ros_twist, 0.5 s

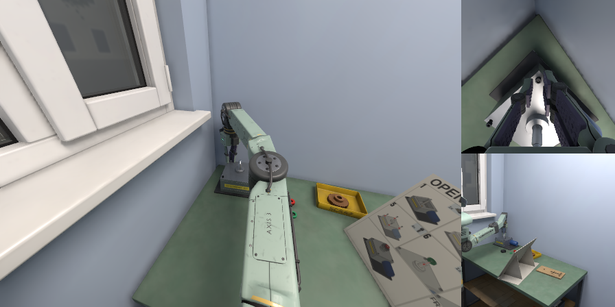R 881 232 104, 1 3 -100, 78 -63 -1, 16. Base. Camera 242 27 537, 82 26 -51, 30 -95 0

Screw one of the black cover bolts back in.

twist: {linear: {x: 0.012, y: -0.002, z: 0.000}, angular: {x: -0.03, y: -0.06, z: 1.92}}
gripper: {position: 0.016}
cmd_vel: {linear: {x: 0.000, y: 0.000}, angular: {z: 0.000}}
